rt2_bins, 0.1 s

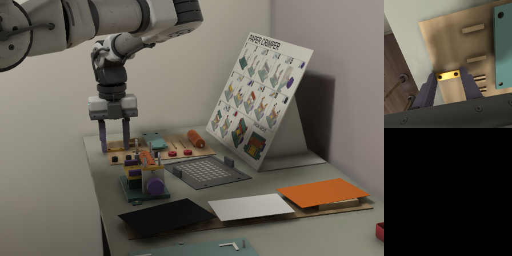R 405 530 740, -1 0 -100, 99 11 -1, 42. Base. Camera 429 -958 1191, 10 96 -27, 99 -12 -3

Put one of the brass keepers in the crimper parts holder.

0 128 128 128 128 128 128 123 128 128 128
